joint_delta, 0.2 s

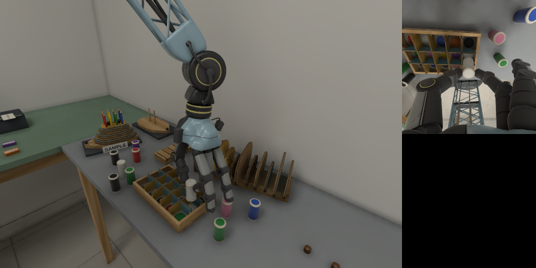R joints -21 47 -37 111 36 44 60, 629 -82 118, -16 -1 -99, -14 -99 3, 25, tips 0 -26 176, 30 101 174, 0 22 178, -30 96 176. Torso joints 583. Base. Camera 291 -358 477, 72 53 -45, 60 -80 2

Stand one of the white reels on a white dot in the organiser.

R514517518498516482489485t500508497i500500500m500488496r500500500 B500500500
